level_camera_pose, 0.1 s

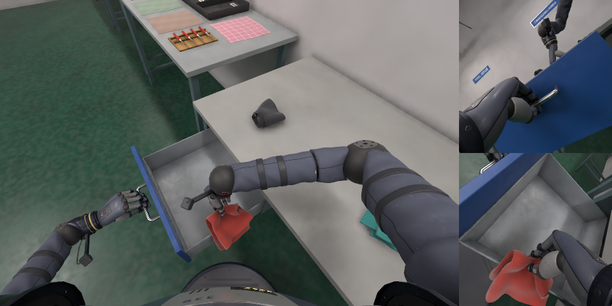R -34 652 237, 22 91 -34, -49 41 77, 5, tips 13 29 125, 22 49 125, 3 49 127, -13 47 122, -28 49 110. L -288 664 254, 65 64 41, -54 77 -34, 0, tips 14 -41 124, 19 -53 124, 3 -52 125, -13 -55 121, -28 -56 109. Base. Head 0 54. Camera 1371, 0 81 59, 100 0 0
R491663309522591466451541577005t500500500i500500500m500500500r500500500l500500500 L428666313565564541446577466000t500500500i500500500m500500500r500500500l500500500 B500500500 E500500

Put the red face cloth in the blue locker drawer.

R491667310522592466451540577000t503524493i498490496m502493496l500501500 L428665313565564541446577465000t506463479i501518491m500501499r501505498l502504498 E500499
